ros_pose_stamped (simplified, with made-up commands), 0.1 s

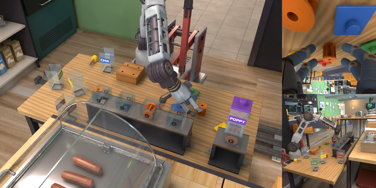R 688 433 53, -40 45 -80, -75 -66 0, 54, tips 18 -35 146, 18 35 147, -18 35 147, -18 -34 147. Base. Camera 1538 699 865, -65 -40 -65, -52 86 -1
pose: {position: {x: 0.6878, y: 0.4326, z: 0.0531}, orientation: {x: -0.864, y: 0.392, z: 0.288, w: 0.131}}
gripper: {position: 0.0539}
thumb: {thumb_x: 0.0185, thumb_y: -0.0350, thumb_z: 0.1465}
index: {index_x: 0.0184, index_y: 0.0349, index_z: 0.1465}
middle: {middle_x: -0.0184, middle_y: 0.0350, middle_z: 0.1467}
ring: {ring_x: -0.0184, ring_y: -0.0345, ring_z: 0.1466}
base: {forward: 0.0000, left: 0.0000, turn_left: 0.000}

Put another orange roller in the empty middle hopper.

pose: {position: {x: 0.6878, y: 0.4334, z: 0.0521}, orientation: {x: -0.869, y: 0.381, z: 0.290, w: 0.127}}
gripper: {position: 0.0534}
thumb: {thumb_x: 0.0184, thumb_y: -0.0357, thumb_z: 0.1465}
index: {index_x: 0.0184, index_y: 0.0350, index_z: 0.1465}
middle: {middle_x: -0.0184, middle_y: 0.0354, middle_z: 0.1471}
ring: {ring_x: -0.0184, ring_y: -0.0342, ring_z: 0.1466}
